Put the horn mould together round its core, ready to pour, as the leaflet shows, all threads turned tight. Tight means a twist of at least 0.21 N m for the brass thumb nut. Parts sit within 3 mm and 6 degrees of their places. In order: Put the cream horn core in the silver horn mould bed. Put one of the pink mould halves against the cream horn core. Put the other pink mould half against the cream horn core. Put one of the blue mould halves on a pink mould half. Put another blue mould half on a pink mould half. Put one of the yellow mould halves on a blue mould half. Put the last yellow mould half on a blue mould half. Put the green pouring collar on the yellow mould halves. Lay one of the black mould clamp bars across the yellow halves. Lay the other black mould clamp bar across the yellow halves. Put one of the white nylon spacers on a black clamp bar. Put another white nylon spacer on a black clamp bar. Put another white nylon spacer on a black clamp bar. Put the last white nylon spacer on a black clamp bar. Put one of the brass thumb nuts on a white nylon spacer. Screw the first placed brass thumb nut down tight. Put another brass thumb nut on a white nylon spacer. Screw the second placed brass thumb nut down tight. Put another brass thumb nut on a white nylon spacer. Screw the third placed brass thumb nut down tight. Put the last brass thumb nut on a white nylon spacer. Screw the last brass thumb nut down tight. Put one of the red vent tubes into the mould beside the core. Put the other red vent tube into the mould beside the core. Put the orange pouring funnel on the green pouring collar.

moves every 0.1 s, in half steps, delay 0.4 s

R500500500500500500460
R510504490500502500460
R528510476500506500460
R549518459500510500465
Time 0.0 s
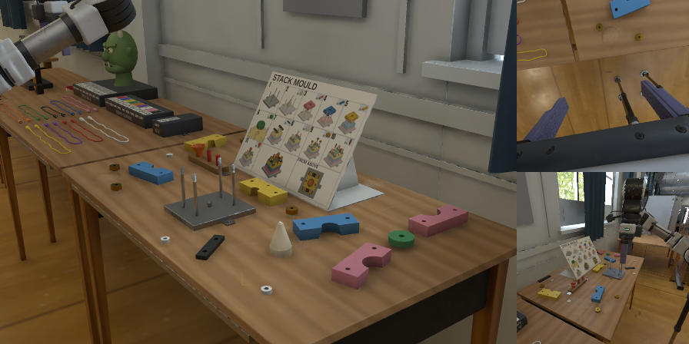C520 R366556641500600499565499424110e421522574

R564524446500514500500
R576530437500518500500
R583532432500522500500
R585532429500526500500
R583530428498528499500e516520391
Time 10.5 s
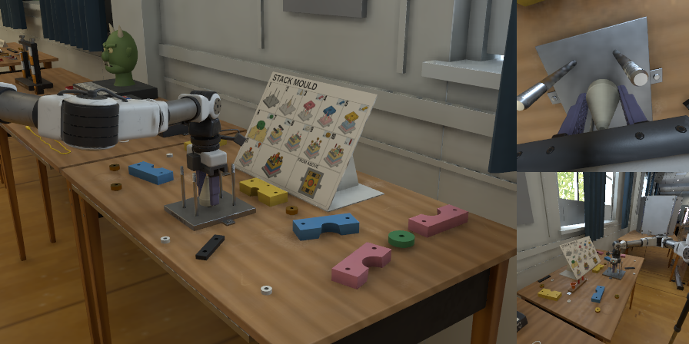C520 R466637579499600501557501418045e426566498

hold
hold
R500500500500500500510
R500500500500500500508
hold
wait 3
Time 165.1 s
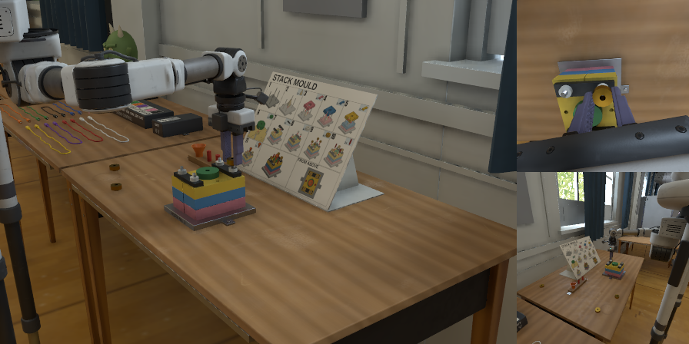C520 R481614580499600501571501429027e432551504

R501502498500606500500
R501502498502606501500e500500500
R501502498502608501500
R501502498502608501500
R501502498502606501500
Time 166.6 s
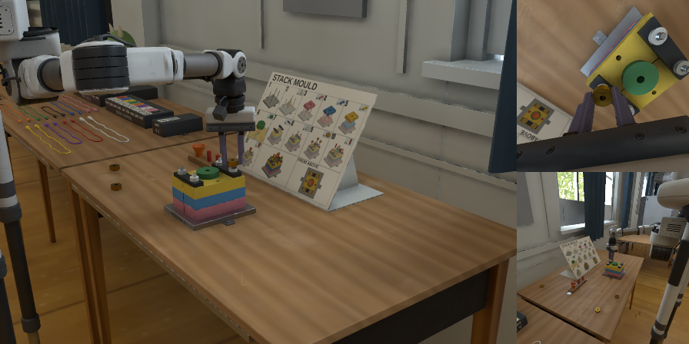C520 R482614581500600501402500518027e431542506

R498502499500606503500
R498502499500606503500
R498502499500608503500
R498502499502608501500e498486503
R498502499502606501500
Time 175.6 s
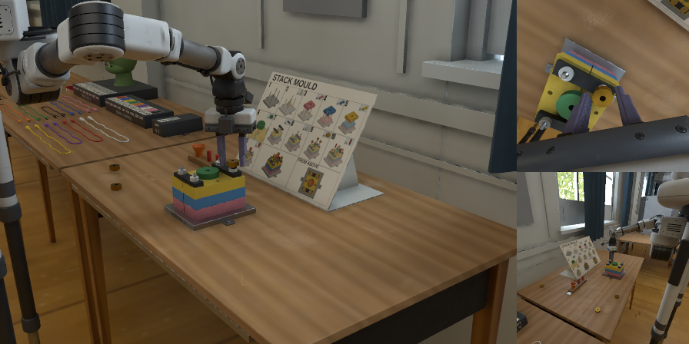C520 R481615580500600501598500478037e430529509

R500500500498386499500
R500500500498386499500e502528491
R500502500498386499500
R500502500498386499500
R500500500498386499500
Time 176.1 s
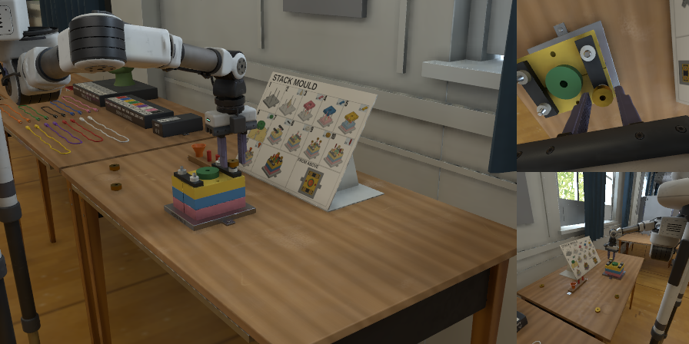C520 R482615580500600501575499566037e431534507

R500500500498386499500
R500500500498386499500
R500500500498386499500
R500500500500386500500
R500500500500386500500
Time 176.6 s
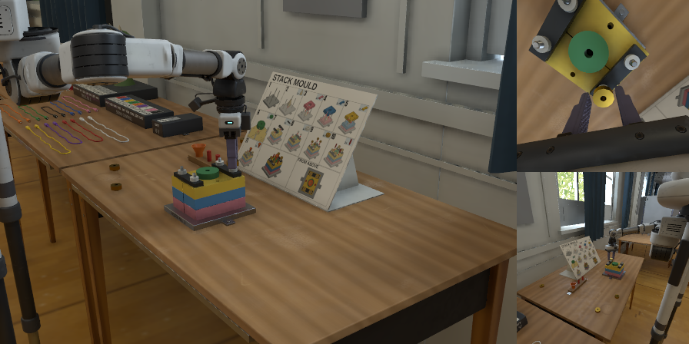C520 R482615580500600501481499598037e431540506

R500500500500386497500
R500500500500386497500
R500500500498386499500e499522494
R500500500498386499500
R500500500498386499500
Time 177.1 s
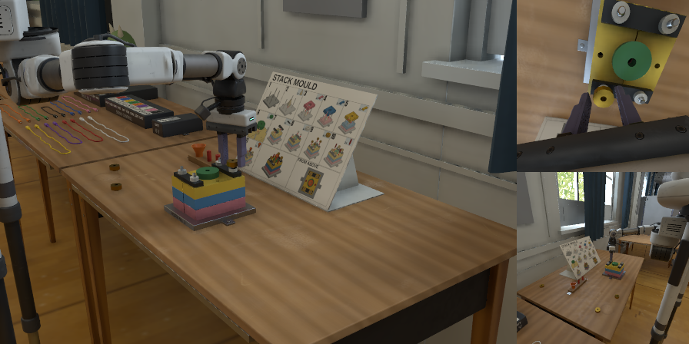C520 R482615580501600501406500533037e431544505

R500500500498386499500
R500500500498386499500
R500500500498386499500
R500500500498386499500
R500500500498388499463
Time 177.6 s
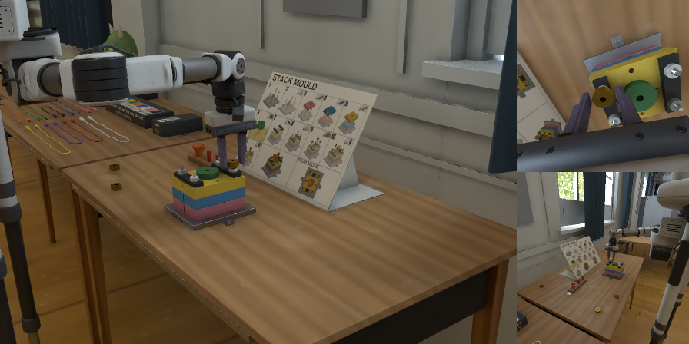C520 R482615580501600501424502435037e431548504

R500500500498402499500
R500500500498424499500
R500500500500456500500
hold
hold
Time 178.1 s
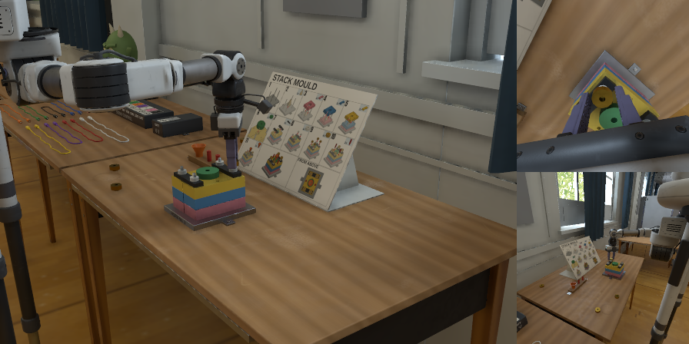C520 R482615580501600502513501401037e431551504

hold
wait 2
R500502500499546502500
R500502500500592503500
R500502500502614501500e498496499
R501502498502614501500
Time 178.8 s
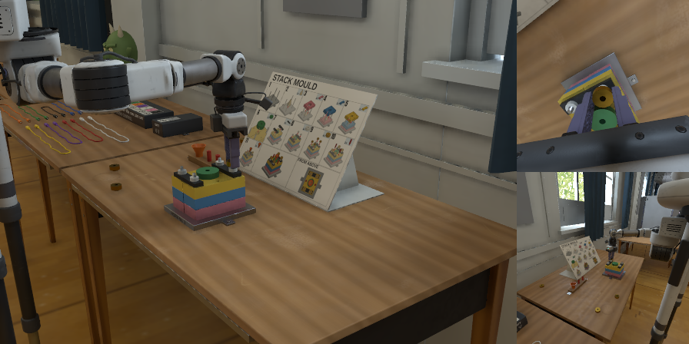C520 R482614580501600502532501405029e431551504

R501502498503614502500
R500500500503614502500
R500500500502614501500
R500500500502614501500
R501500498502616501500
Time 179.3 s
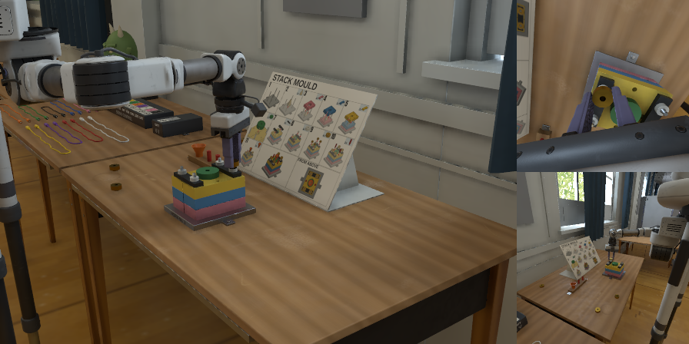C520 R482615580500600501442501418028e431549504

R501500498502616501500
R501500498502614501500
R500500500502614501500
R500500500502614501500e499490502
R500500500502614501500
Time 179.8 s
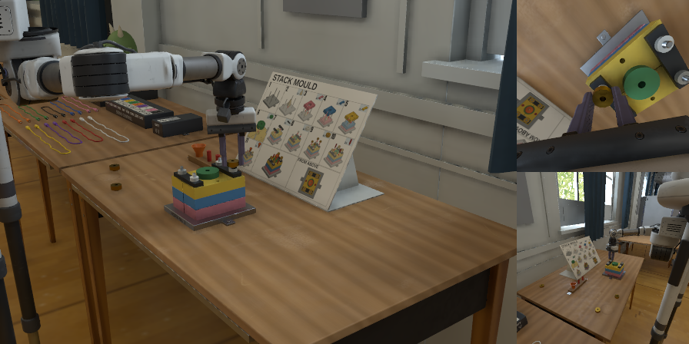C520 R482615580500600502400500509028e431545504

R500500500503614502500
R501500498502614504500
R501500498502614504500
R500500500502614504500
R500500500503614502500
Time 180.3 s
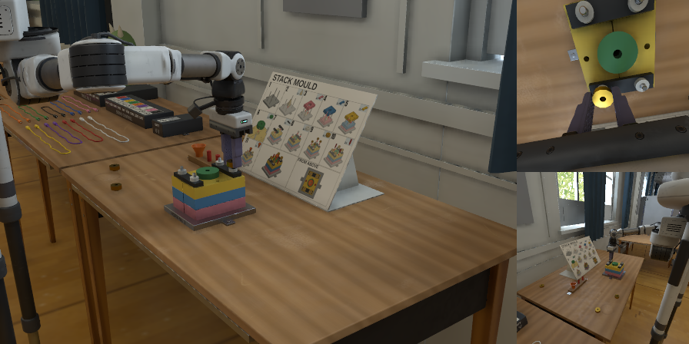C520 R481615580501600502458498591028e430542505

R501500498503614502500
R501500498503614502500
R501500498503616502500e498486503
R501500498503616502500
R501500498503612502510
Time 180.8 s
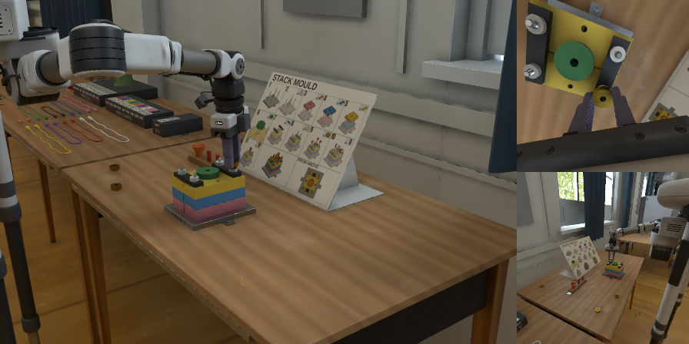C520 R481615580501600501556498583027e430536507

R501500498502596501500
R501500498502576501500
R501500498502544501500
R501500498500516500500
hold
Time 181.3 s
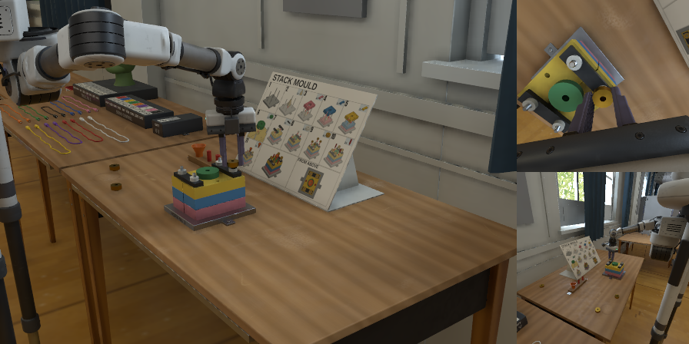C520 R481615580501600501600499505027e430532508

R499500502500500500500
hold
hold
hold
R500500500500454500500
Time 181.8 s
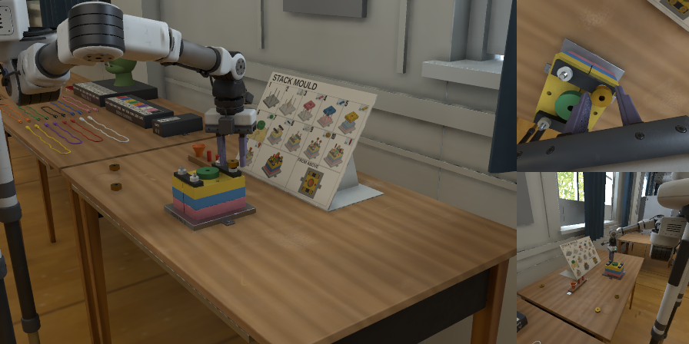C520 R482615580501600501597499477037e430529509

R500500500498406499500
R500500500498388499500
R500500500498386499500
R500500500498386499500
R500500500497386498500e502528491
R500500500497386498500
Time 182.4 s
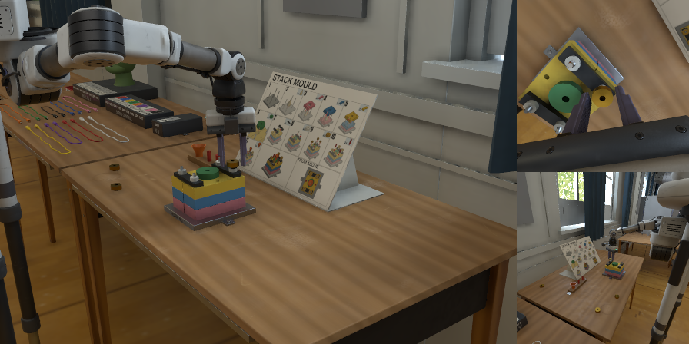C520 R481615580501600502595499530037e430532508

R500500500498386499500
R500500500498386499500
R500500500498386499500
R500500500498386499500
R501500498498386499500
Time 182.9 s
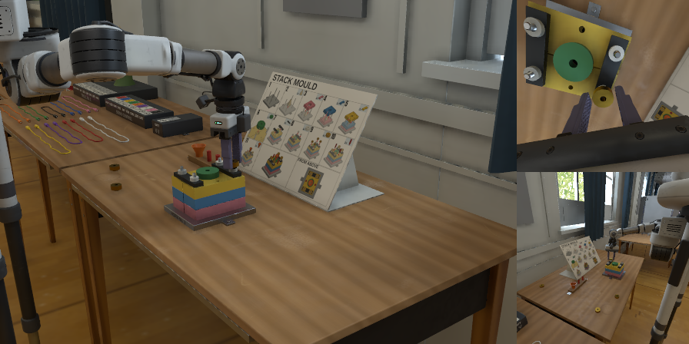C520 R482615580501600501522499598037e431539506

R500500500498386499500
R500500500498386499500
R500502500498386499500
R500502500498386499500
R500500500498386499500
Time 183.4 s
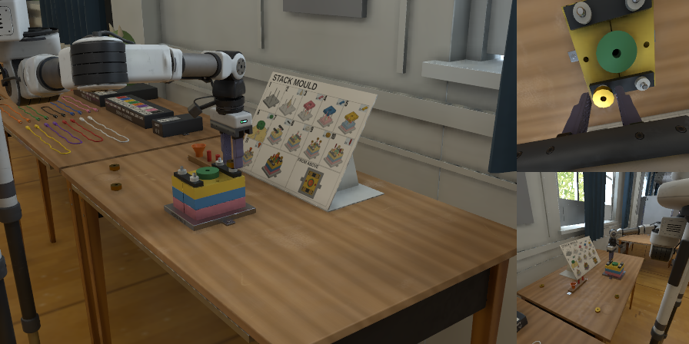C520 R482615580501600501427500568037e431543505

R500500500498386499500
R500500500498386499500
R500500500498386499500
R500500500498386499500
R500500500498386499500
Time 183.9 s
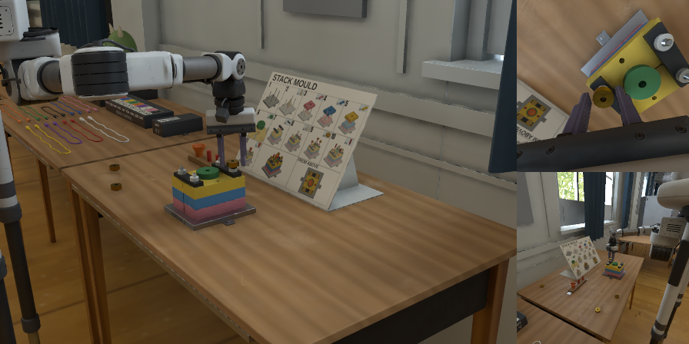C520 R482615580501600501404501471037e431546504

R500500500498386499500
R500500500498388499463e501518498
R500500500498404499500
R500500500498424499500
R500500500498456499500
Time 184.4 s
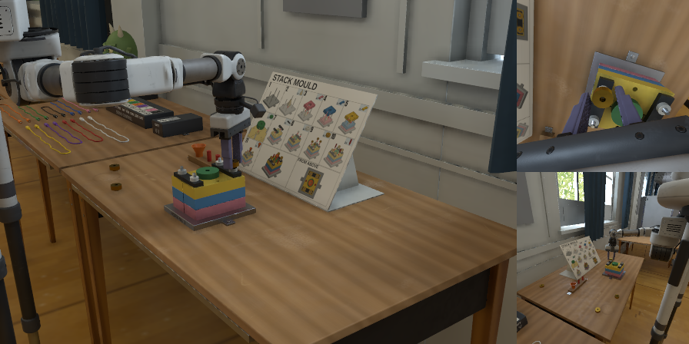C520 R482615580501600501477502403037e431549504

R500500500500484500500
hold
R500500500500500500500
hold
hold
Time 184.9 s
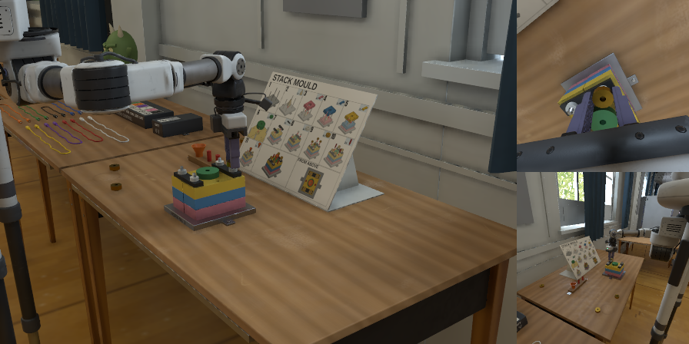C520 R482615580501600502532501405029e431552504

R500500497500546500500
R500500497502594501500
R500500500502614501500
R500500500503614502500
R500500500503614502500
R500500500504614501500
R500500500503614500500
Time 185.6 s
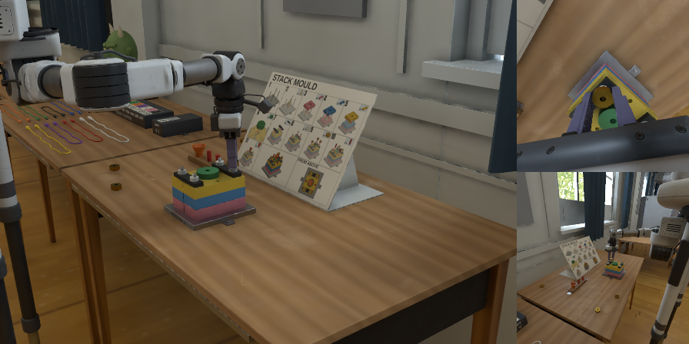C520 R482615580501600501480501402029e431550504

R500500500503614500500
R500500500502614501500e498494499
R500500500502614501500
R500500500502614501500
R500500500503616502500
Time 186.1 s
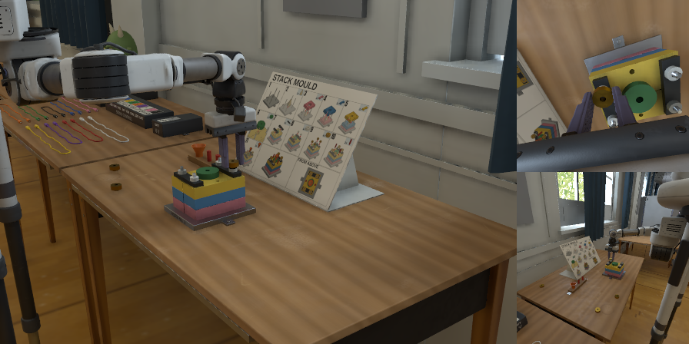C520 R482615580501600501405501468029e431546504

R500500500503616502500
R501500498503614502500
R501500498502614501500
R501500498502614501500
R500500500503614502500
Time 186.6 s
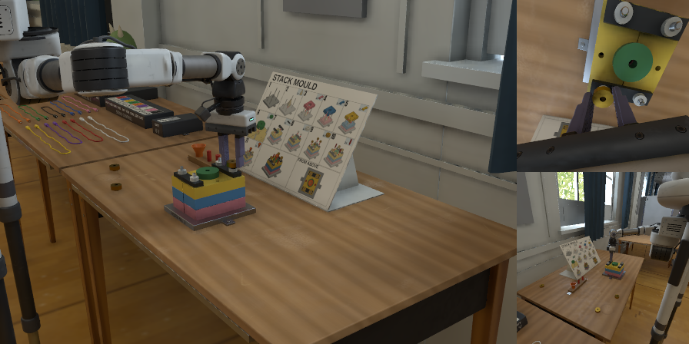C520 R481615580501600501425500566029e431543505

R501500498504614501500
R501500498504614501500e496488502
R501500498503614502500
R501500498502616501500
R501500498503616500500
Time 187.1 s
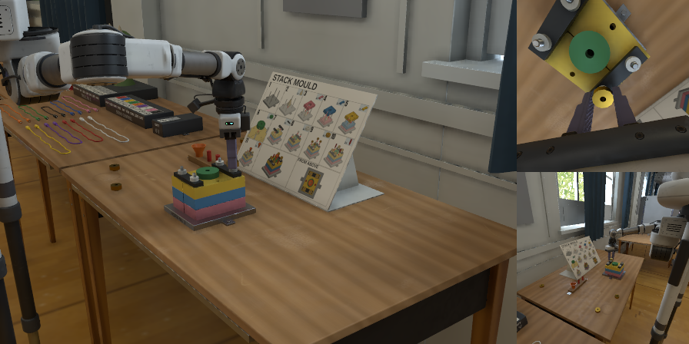C520 R481615580501600501518499598029e431538506

R501500498502614501500
R501500498502610501510
R501498498502596501508e498486503
R501498498502578501500
R501498498500546500500
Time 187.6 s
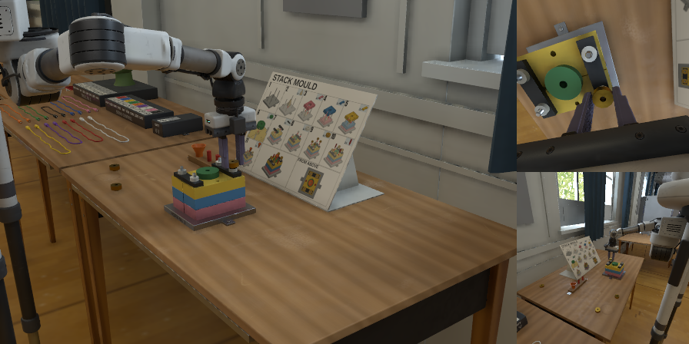C520 R481615580501600502594499533029e430533508

hold
hold
hold
hold
hold
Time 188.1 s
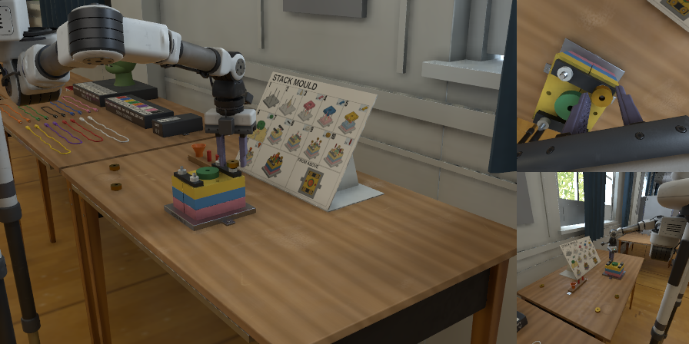C520 R482615580501600501597499477037e430530509

R500500500500458500500
R500500500498416499500
R500502500498396499500
R500502500498396499500
R500500500498396499500
R500500500497396498500
R500500500497396498500
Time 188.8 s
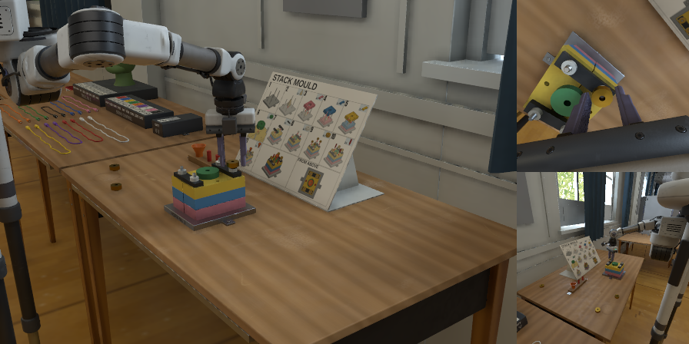C520 R482615580501600501599499516037e430533508

R500500500498396499500
R500500500498396499500
R500500500498396499500e502524494
R498500499498396499500
R498500499498396499500
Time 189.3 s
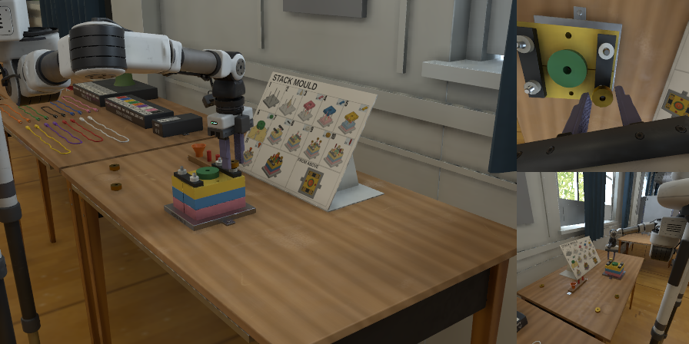C520 R482615580501600501544498590037e431538506

R500500500497396498500
R500500500497396498500
R500500500498396499500
R500500500498396499500
R500502500498396499500
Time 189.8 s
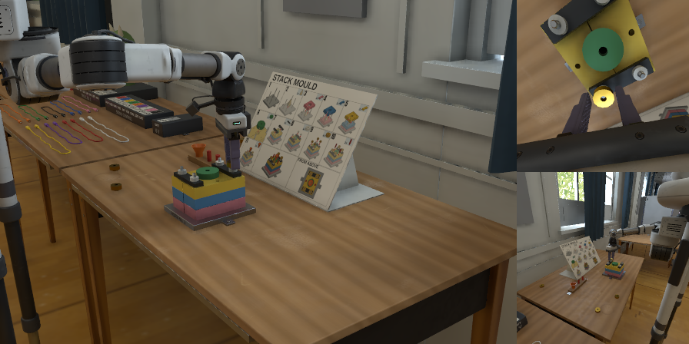C520 R481615580501600502461499592037e431542505

R500502500498394499500
R500500500498396499500
R500498500497396498500
R500500500497396498500e501516498
R500500500498398499463
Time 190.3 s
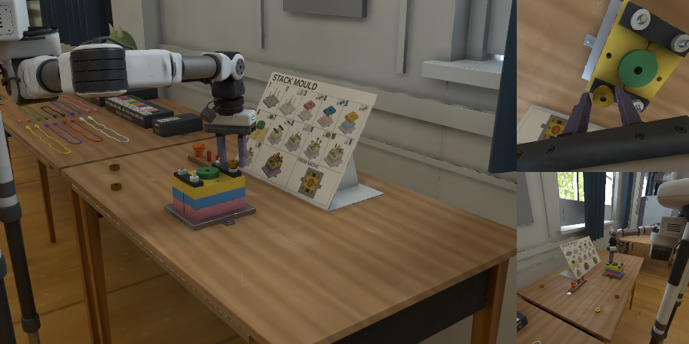C520 R481615580501600501401501512037e431546504

R500500500497408500500
R500500500498426499500
R502500501500456500500
R500500500
hold
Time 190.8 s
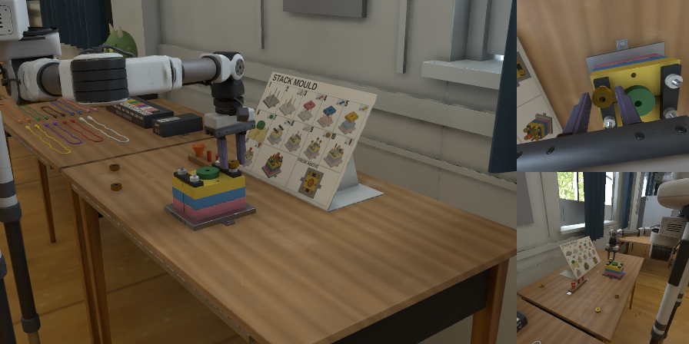C520 R482615580502600502432502427037e431549504

hold
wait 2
R500500500500546500500
R500500500502592501500
R500500500502610501500
R500500500503612502500
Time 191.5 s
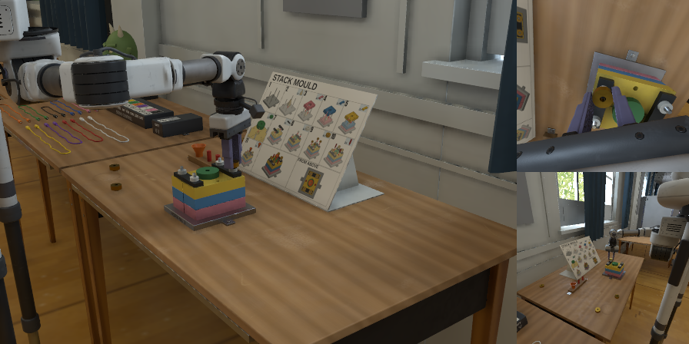C520 R482615580501600502454502411028e431549504

R500500500503612502500
R500500500503612502500
R500500500503612502500e497496498
R500500500503612502500
R500500500503612502500
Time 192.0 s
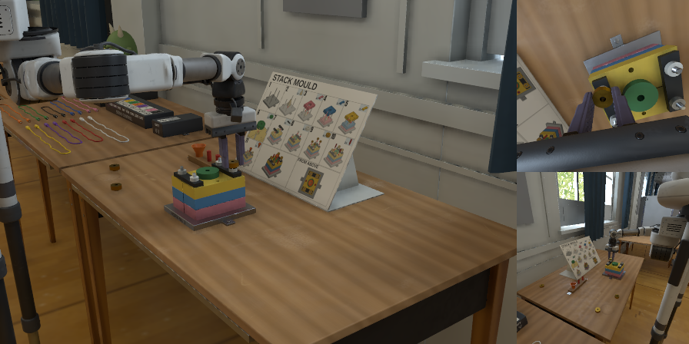C520 R482615580501600501403501474027e431546504

R500500500503614502500
R502500501503614502500
R502500501503612502500
R503500500503612502500
R503500500506612502500
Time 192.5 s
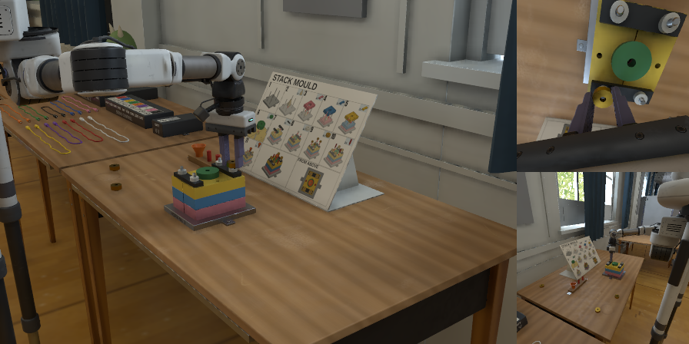C520 R481615580501600501428500569027e431543505

R503500500506614502500
R503500500504614501500
R503500500504612501500e496486502
R503500500504610501500
R503500500504598501500
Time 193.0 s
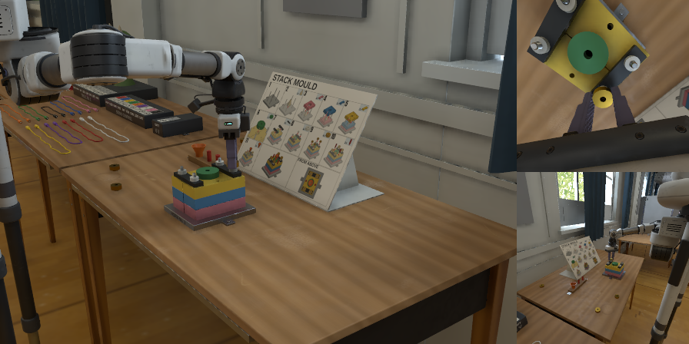C520 R481615580501600501522499598027e431538506

R503500500503582500500
R501500498503562500500
R501500498503546500500
R501500498501526498500
hold
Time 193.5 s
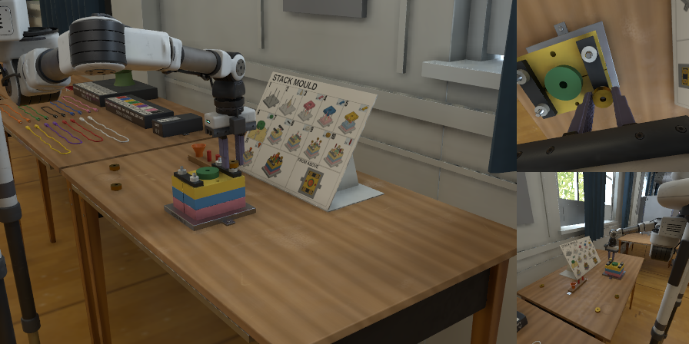C520 R481615580501600502589499545027e431534508

hold
R501500498501514498500
R501500498501528498500e498502499
R501500498501534498500
R501500498501534498500
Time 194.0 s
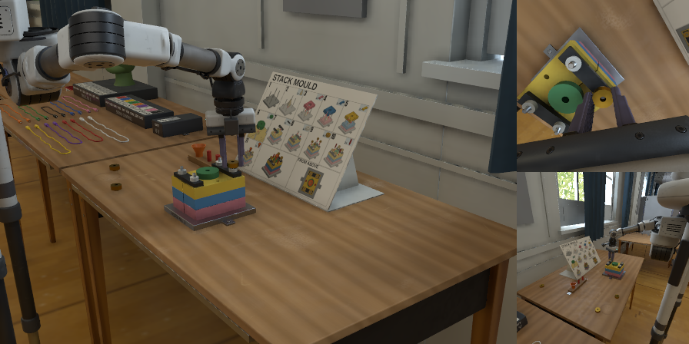C520 R481615580501600502599499512027e430532508

R501500498501522498500
hold
hold
R501500498500502500510
R501500498500502500509
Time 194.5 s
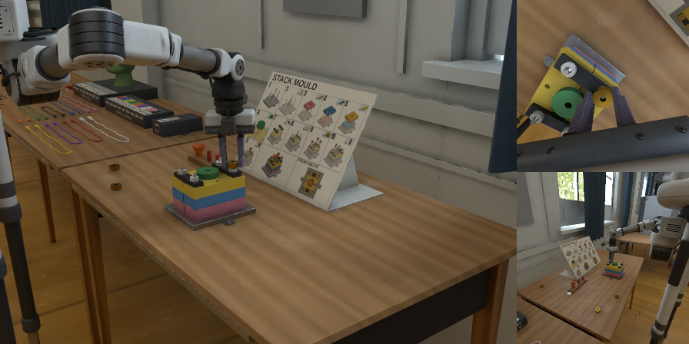C520 R481615580501600502599499489027e430531508

hold
hold
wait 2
R499498502
R499486502
R498470503500496500500
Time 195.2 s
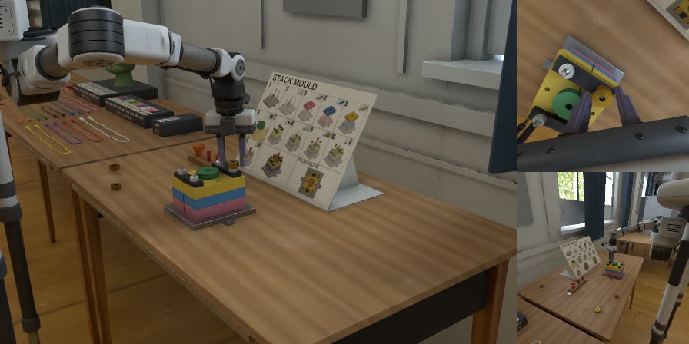C520 R482615580501600502599499487036e430531508

R489456511500488500500e492492497
R473452525500478500500e496512492
R447476545500454500500e508522499
R428506563500430500515e520522507
R422520569500416500500e528520516
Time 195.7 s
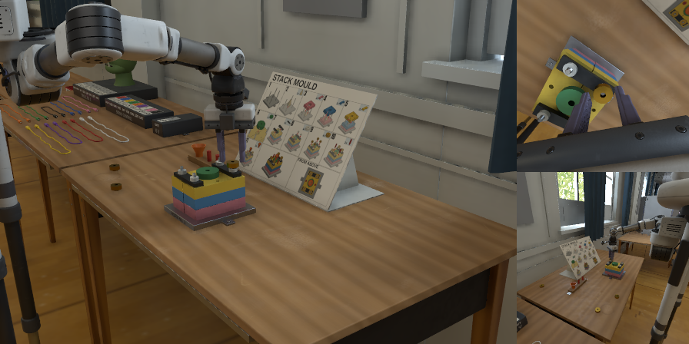C520 R481610581501600502600499491036e429529508

R426520567500412500500
R431516560500410500500
R435516558499410502500
R438516554499410502500
R440514552502412501500
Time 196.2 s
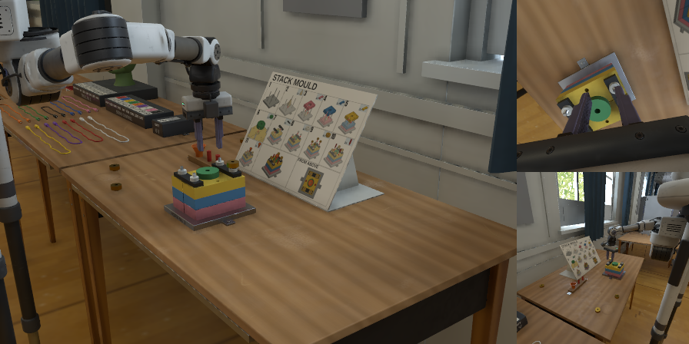C520 R465609594501600502590498543036e432533509

R444514550502412501500
R445514548500410500500e541524542
R445514548500410500500e542524547
R445512548503410500500e538522555
R446512547503410500500e537518557
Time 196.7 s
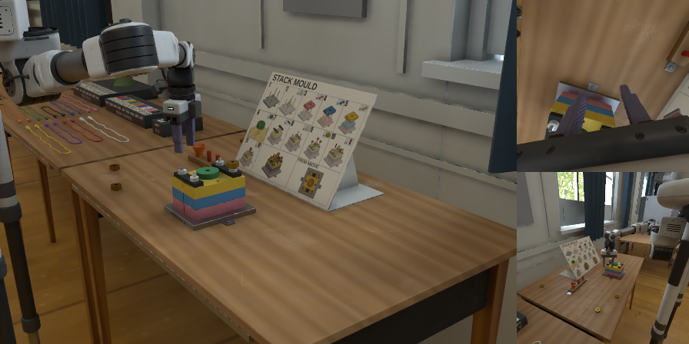C520 R447613610498600502522499598051e444539520

R446514547500410500500e540516563
R446514547500410500500e538516572
R446514547501410498500e534516574
R446512547501412498500
R445512548501412498500
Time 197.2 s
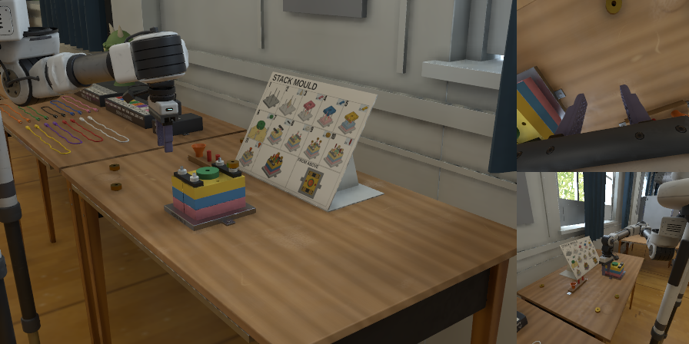C520 R432617622497600501442498582051e455544535

R442514552500410500500
R441516553500410500500
R440516555503410500500
R436516557503410500500
R431518560501412498500
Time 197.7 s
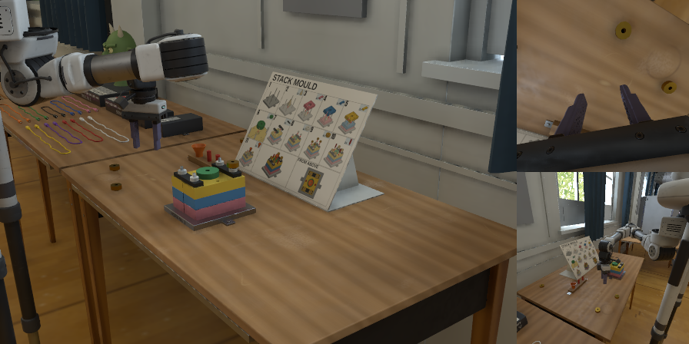C520 R418620635498600499401498513051e463547557

R427522565501414498500
R431524560501424498500
R441526550501440498500e485524592
R459524537502460501500
R474520523502476501500
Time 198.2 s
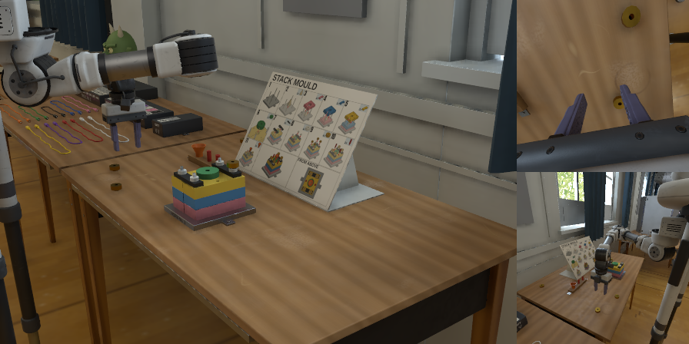C520 R400625650500600499423499436051e463551587

R489512511500488500500
hold
R500500500
hold
R501504498
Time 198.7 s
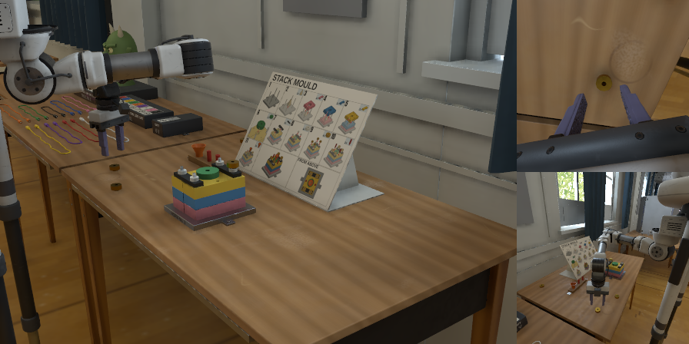C520 R390631659500600500450500414051e460555603

R501520496500494500500
R503538492500490500500
R502546494500490500500
R502544497500494500500
R500534500
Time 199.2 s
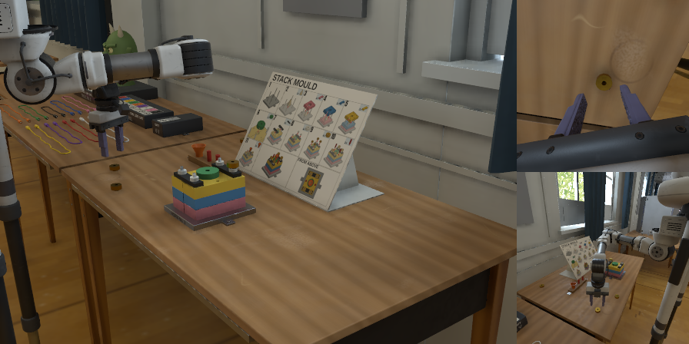C520 R390631658500600500450500413051e460555603

R502520501
R500508500
R500502500
hold
R500500500500500500460
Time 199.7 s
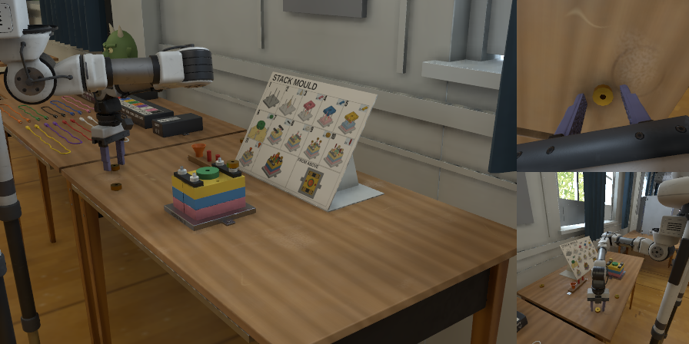C520 R391642658500600499455499411051e460561604

R500500500500500500460
R500500500500500500460
R500500500500500500460
R500500500500500500470
hold
hold
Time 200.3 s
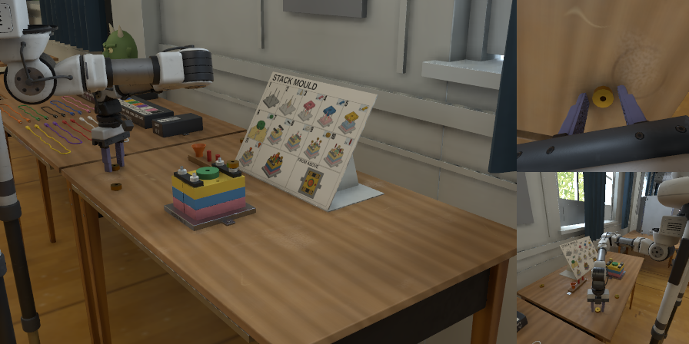C520 R391642658500600500455500411037e460561604

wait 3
R500488500
R501474498500498500500
R510446493500492500500
R522424481500484500500
R540420465500478500500
R555430452500472500500
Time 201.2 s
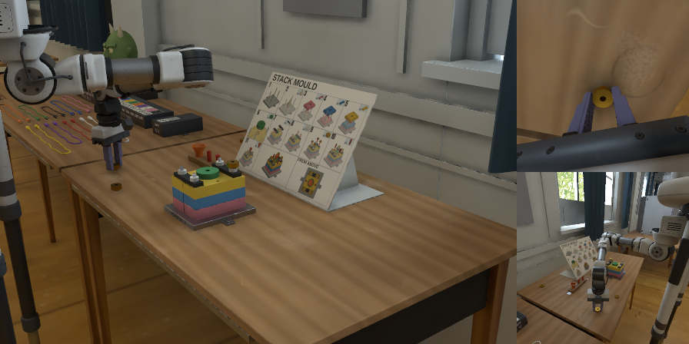C520 R391640658500600500456500410028e460559603

R568442441500468500500
R573452438499464502500e508476372
R576462435497462500500e499488373
R575468432498460499500e489492373
R575472426498460499500e479492370
